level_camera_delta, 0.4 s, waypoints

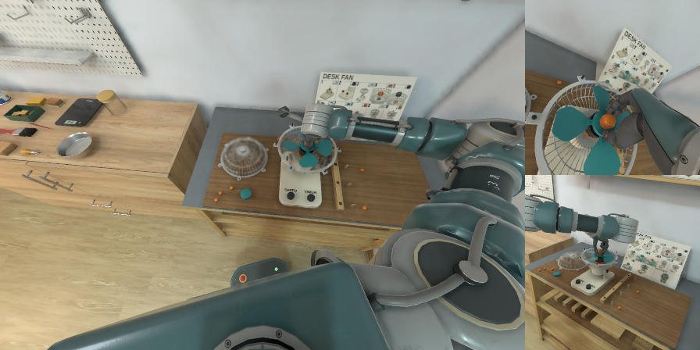R 178 514 434, 1 100 0, 50 0 87, 29, tips 14 25 124, 24 68 126, 8 70 126, -10 43 56, -22 41 51. Base. Head -14 60. Camera 724, 0 87 49, 100 0 0

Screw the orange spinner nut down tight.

R499499500501434500509t500494500i499506500m499503499r500498507l500499506 B500500501
